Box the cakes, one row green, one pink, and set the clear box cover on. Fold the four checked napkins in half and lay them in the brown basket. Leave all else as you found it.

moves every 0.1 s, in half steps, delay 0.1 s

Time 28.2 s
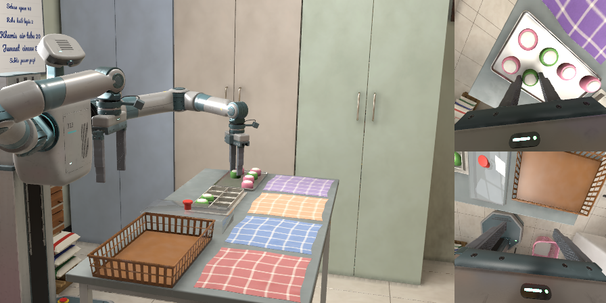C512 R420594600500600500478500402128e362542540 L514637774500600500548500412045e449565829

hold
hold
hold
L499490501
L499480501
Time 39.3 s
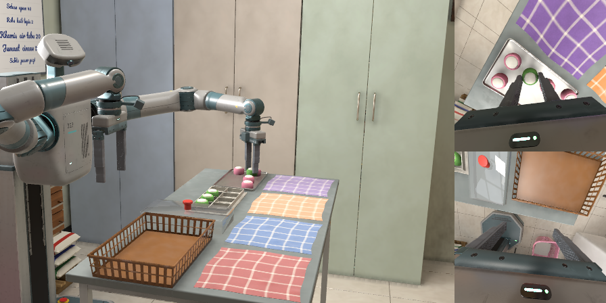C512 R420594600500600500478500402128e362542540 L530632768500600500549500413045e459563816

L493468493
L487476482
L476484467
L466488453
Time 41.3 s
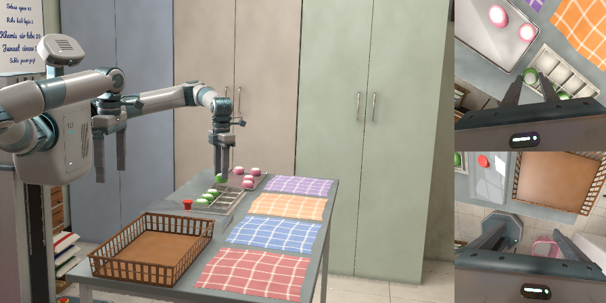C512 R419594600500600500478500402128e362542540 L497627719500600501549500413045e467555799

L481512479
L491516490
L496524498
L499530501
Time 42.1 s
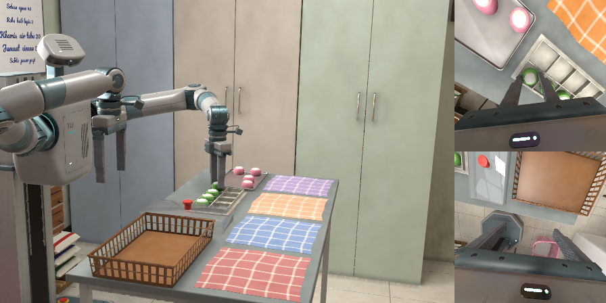C512 R419594600500600500478500402128e362542540 L494635715500600500549500413045e469558795

hold
L499506501
hold
hold
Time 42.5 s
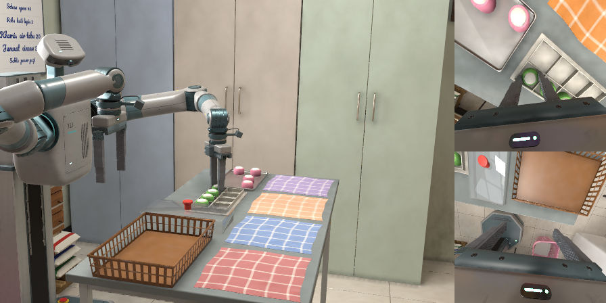C512 R419594600500600500478500402128e362542540 L494637715500600500549500413045e469560795

hold
hold
L499500501500500500517
hold
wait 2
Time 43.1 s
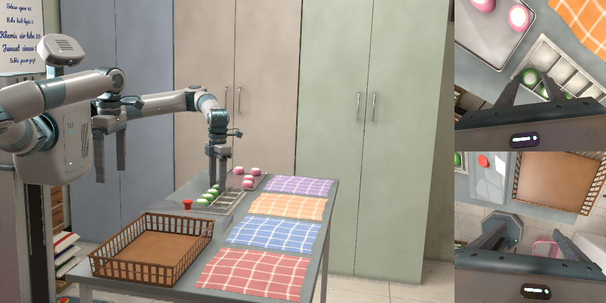C512 R419594600500600500478500402128e362542540 L494637715500600500549500413062e469560795

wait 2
L499486501
L499474501
L499460501
L500456503
L508460509
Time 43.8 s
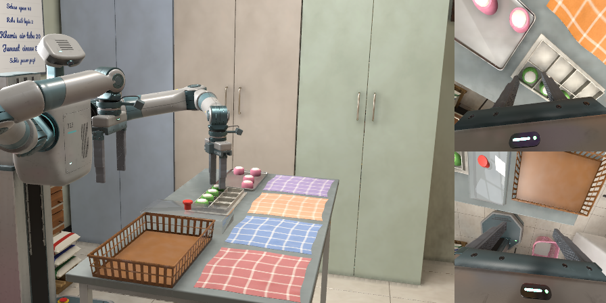C512 R420594600500600500478500402128e362542540 L494633715500600500549500413062e469559795

L522470515
L539480526
L556484536
L567488542
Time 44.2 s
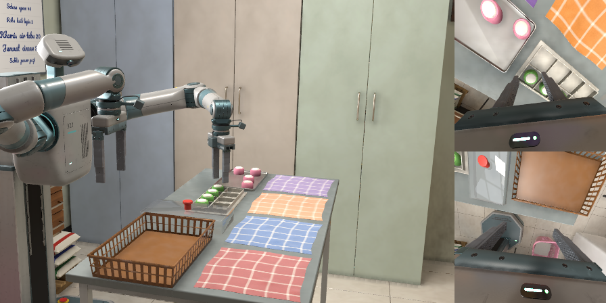C512 R419594600500600500478500402128e362542540 L498628717500600500549500413062e468557796

L572492545e498500504
L574496547
L574500547
L574504547
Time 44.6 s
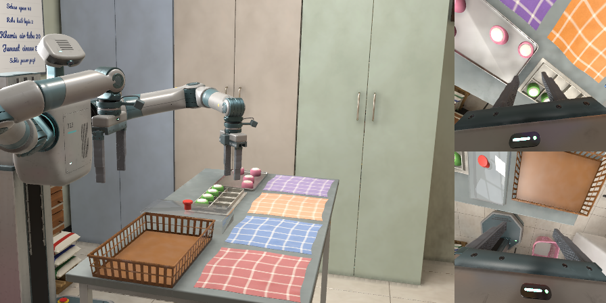C512 R419594600500600500478500402128e362542540 L510627724500600500549500413062e468557797

L571508547
L561510539
L546512531
L527514519
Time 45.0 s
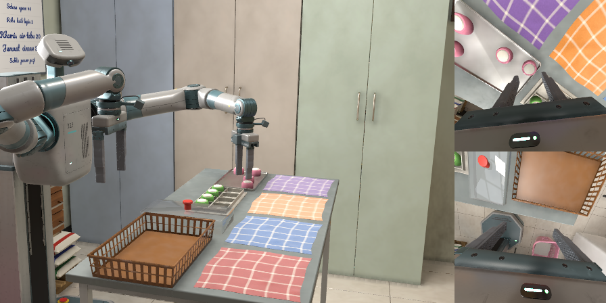C512 R420594600500600500478500402128e362542540 L521629730499600500549500413062e468558797

L514516509
L504522504
L501526501
L499528501
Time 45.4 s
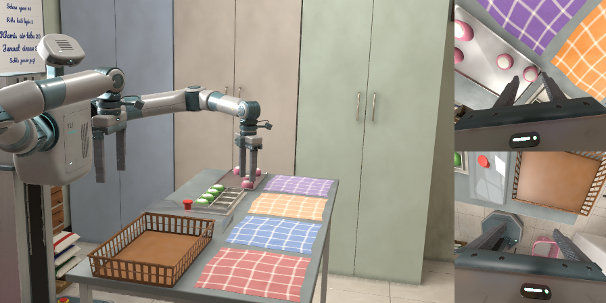C512 R419594600500600500478500402128e362542540 L523632732500600500549500413062e468560797

L499526501
L499520501
L499514501
L499508501
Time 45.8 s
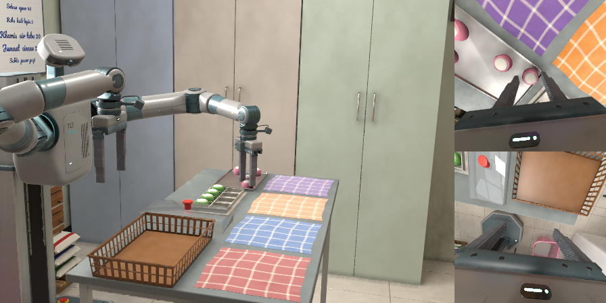C512 R420594600500600500478500402128e362542540 L524636732500600500549500413062e469562797

hold
hold
hold
L499498501500502500497
hold
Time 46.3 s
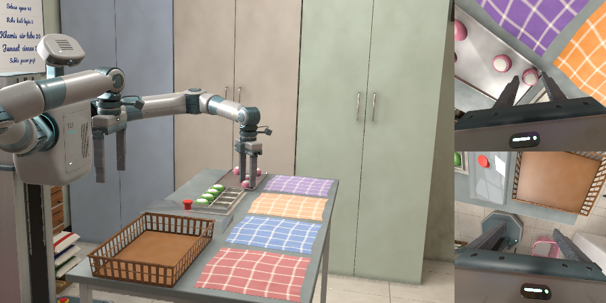C512 R419594600500600500478500402128e362542540 L524637732500600500549500413062e469563797

L499498501500500500497
hold
L499498501499500499497
hold
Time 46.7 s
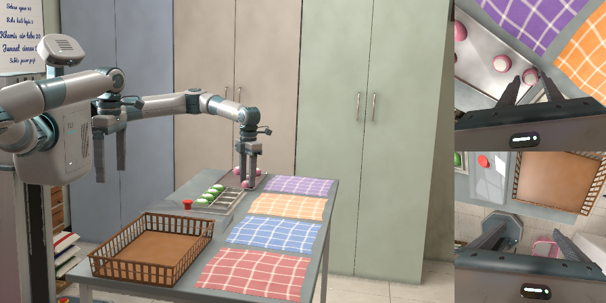C512 R419594600500600500478500402128e362542540 L524637732500600500548500412056e469563797

L499498501500500500497
L499498501500500500500
L499498501500500500497
hold
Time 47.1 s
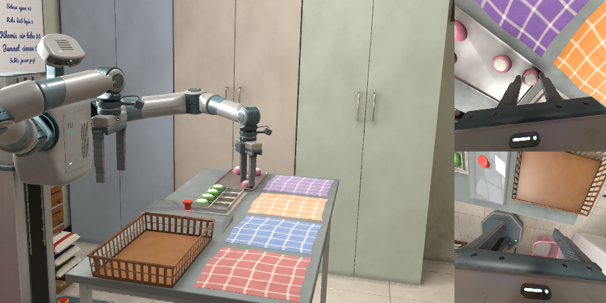C512 R419594600500600500478500402128e362542540 L524637732500600500548500412050e469563797

L499498501500500500497
hold
hold
hold
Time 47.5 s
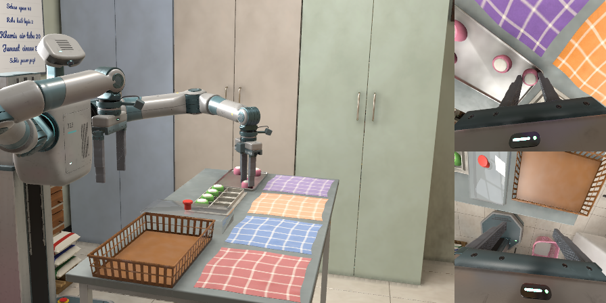C512 R419594600500600500478500402128e362542540 L524637732500600500548500412045e469563797

L497490500
L497480500
L497466500
L499456501
L499454501
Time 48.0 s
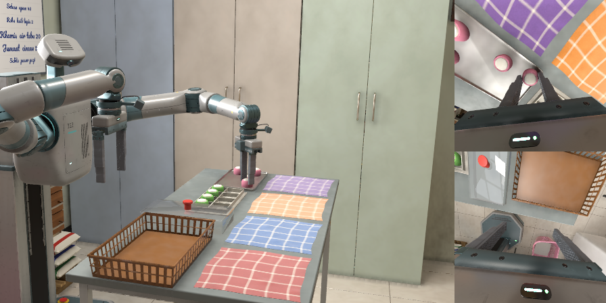C512 R420594600500600500478500402128e362542540 L524634732500600500548500412045e469562797

L497458500
L493468493
L488478481e504484483
L482484462
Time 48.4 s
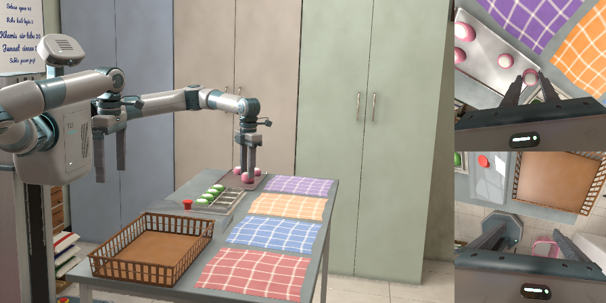C512 R419594600500600500478500402128e362542540 L523628731500600500548500412045e468559797

L475488442
L468488422
L460490407
L455492398
